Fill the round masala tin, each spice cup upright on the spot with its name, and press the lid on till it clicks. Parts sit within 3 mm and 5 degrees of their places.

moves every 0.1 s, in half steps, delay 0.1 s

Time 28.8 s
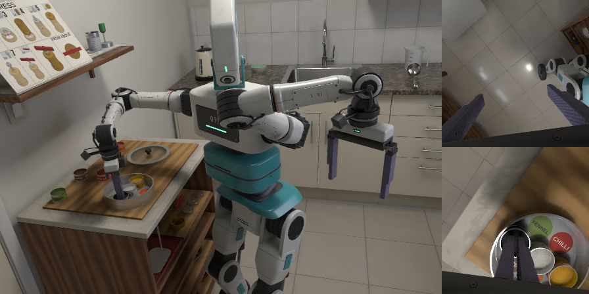C526 R388695553500600500478500598006e388623628 L575638454500600500431500572128e502584467

R459460565
R448478584
R444492589
R444500589
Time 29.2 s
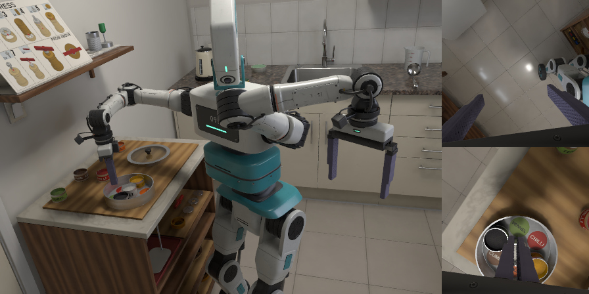C526 R380685565500600500478500598006e393622640 L575638454500600500431500572128e502584467

R445502591
R444500592
R442500590
R446504588
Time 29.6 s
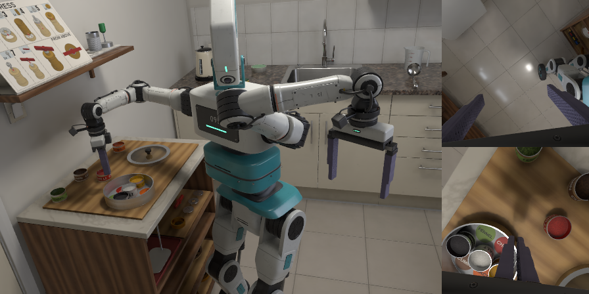C526 R366685588500600499478501598006e403624655 L575638454500600500431500572128e502584467

R449510583
R461518561
R474526539
R487518520
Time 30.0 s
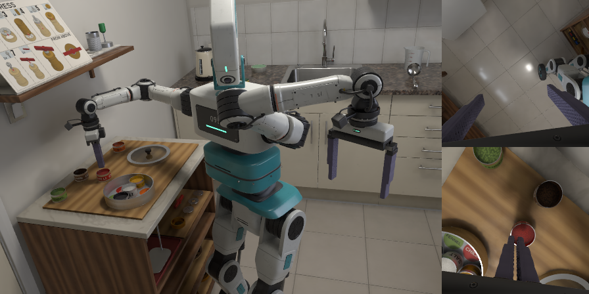C526 R357688603501600499478501598006e407625659 L575638454500600500431500572128e502584467

R496506505
hold
hold
R500500500
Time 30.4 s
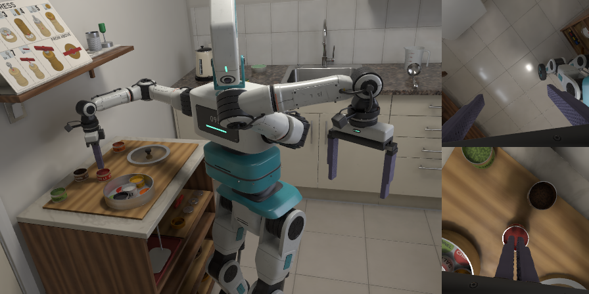C526 R356690605500600500478500598006e407625660 L575638454500600500431500572128e502584467

hold
R501510502
R501526502
R501534502
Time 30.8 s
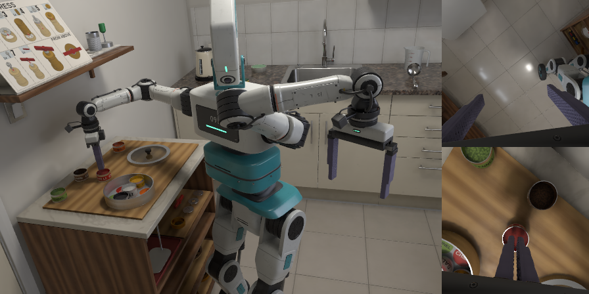C526 R356692605500600500478500598006e407625660 L575638454500600500431500572128e502584467

R500530500
R500522500
R500514500
R500508500500500500521
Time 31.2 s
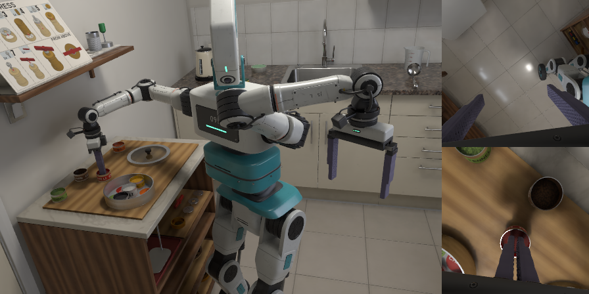C526 R356698605500600500478500598006e407625660 L575638454500600500431500572128e502584467

hold
hold
hold
hold
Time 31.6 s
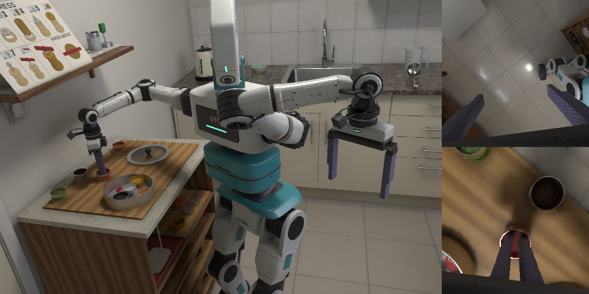C526 R356698605500600500478500598024e407625660 L575638454500600500431500572128e502584467

hold
R502486499500500500505
R503460498
R514440485
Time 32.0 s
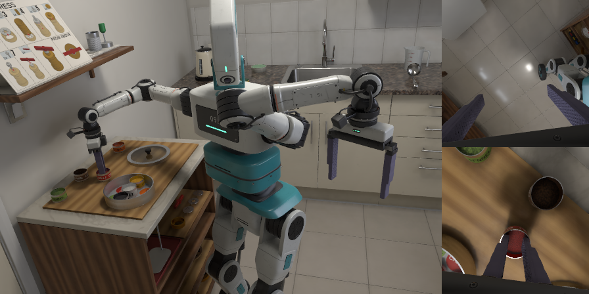C526 R356696605500600500478500598027e407625660 L575638454500600500431500572128e502584467

R534430465
R554440445
R566464431
R573486424
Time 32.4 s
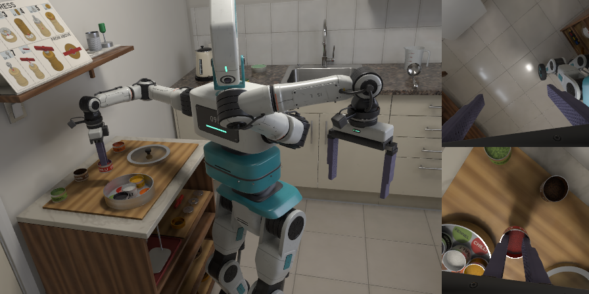C526 R365683596500600500478500598027e406625659 L575638454500600500431500572128e502584467

R576498424
R566508434e477492472
R547518453e483490478 Le500494500
R527520473
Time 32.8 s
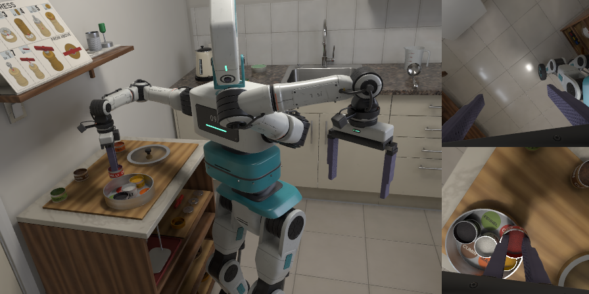C526 R380683581500600501478499598027e401624653 L575638454500600500431500572128e502584467

R510510487
R503502498
hold
hold
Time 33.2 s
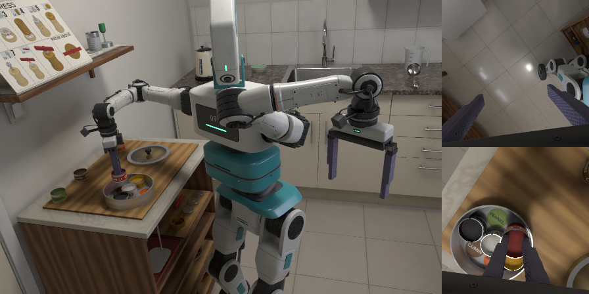C526 R382685579500600500478500598027e400623651 L575638454500600500431500572128e502583467

hold
R498514501
R500530503
R500542503
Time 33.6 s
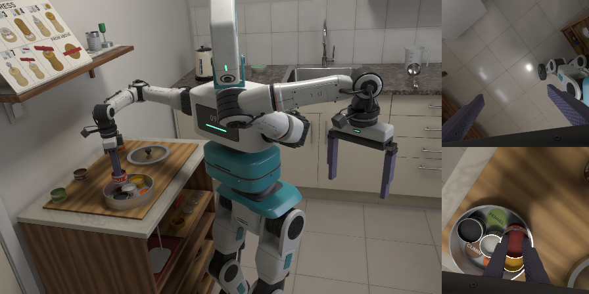C526 R382687579500600500479500598027e400623651 L575638454500600500431500572128e502583467

R500544500
R500540500
R500530500
R500514500
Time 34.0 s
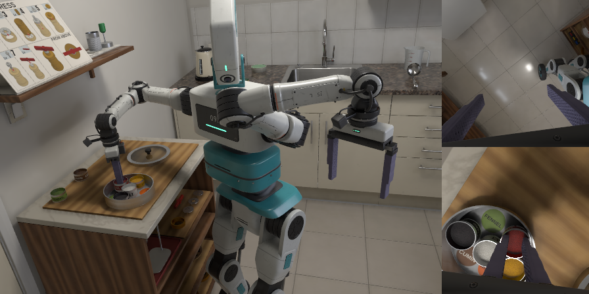C526 R382697579500600500478500598027e400625652 L575638454500600500431500572128e502583467

R500504500
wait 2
R500502500500500500490
R500502500500500500490
R500502500500500500490
hold
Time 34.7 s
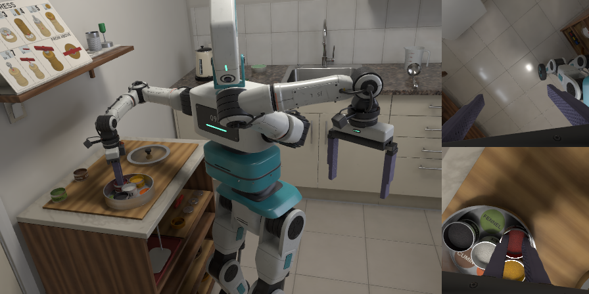C526 R382697579500600500478500598027e400625651 L575638454500600500431500572128e502583467

R500500500500500500491
hold
hold
hold
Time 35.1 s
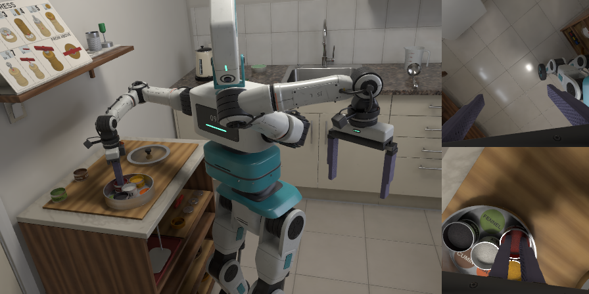C526 R382698579500600500478500598005e400625651 L575638454500600500431500572128e502583467

hold
hold
R500470500
R492442499
R458444494
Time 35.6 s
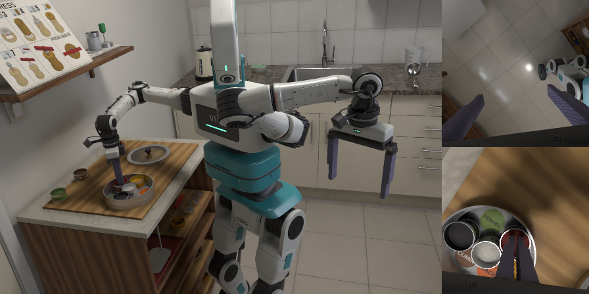C526 R382695579500600500478500598005e400624652 L575638454500600500431500572128e502583467

R420460490500500500500
R400478487
R395492486e471488454 Le501500502
R392500486e471488447
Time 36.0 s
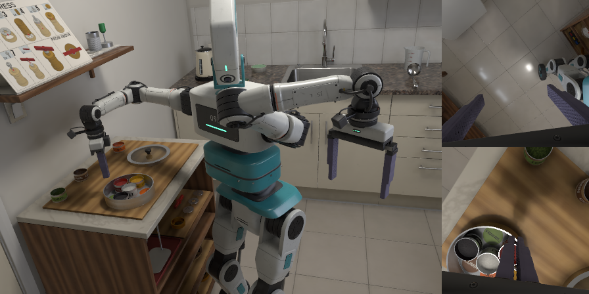C526 R367685577501600500479500598005e396623646 L575638454500600500431500572128e502583467

R389500485e471490441
R390502487
R390502487
R396506488
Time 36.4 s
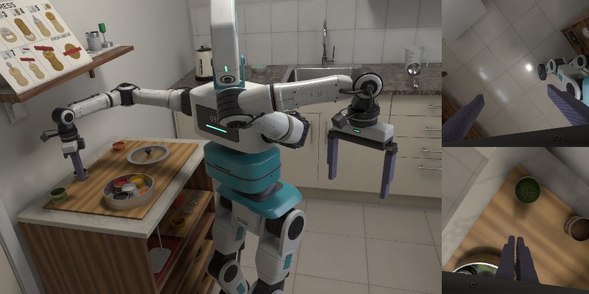C526 R343685574501600500479500598005e390621632 L575638454500600500431500572128e502584467

R402508488
R421516491
R445528493
R469524498
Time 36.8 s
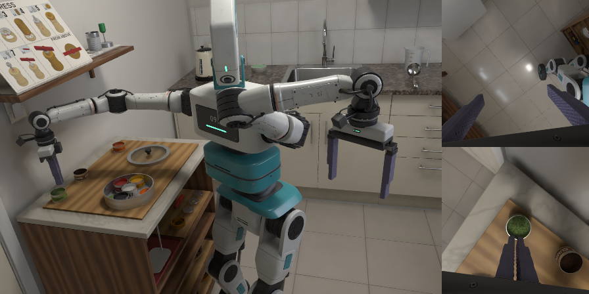C526 R323687571502600500479501598005e385621613 L575638454500600500431500572128e502584467

hold
hold
hold
R498518501
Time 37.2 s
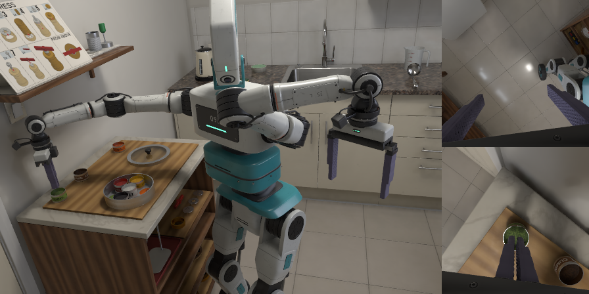C526 R320690571500600500478500598005e384623609 L575638454500600500431500572128e502584467

R498534501
R498536501
R500528500
R502518499
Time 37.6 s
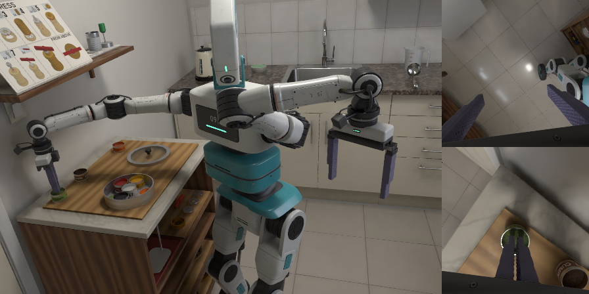C526 R319695571500600500479500598005e384625608 L575638454500600500431500572128e502584467

R500510500500500500522
hold
hold
hold
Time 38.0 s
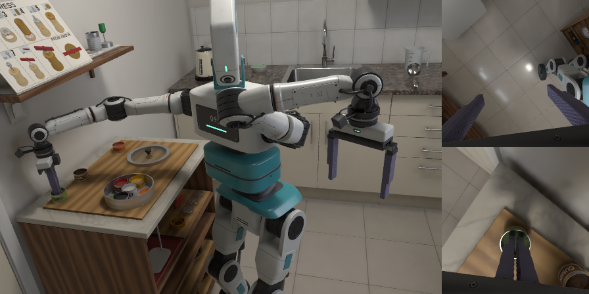C526 R319698571500600500478500598013e384626608 L575638454500600500431500572128e502584467

R500496500500500500505
R503476500
R509450498
R532434496e505468541
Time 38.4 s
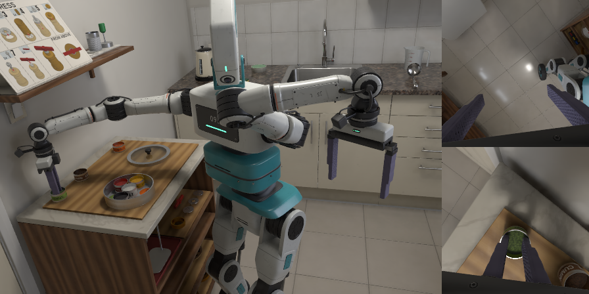C526 R320696571500600500478500598027e384626609 L575638454500600500431500572128e502584467

R560434493e509466563
R583452491e514478572
R598472487
R605488487
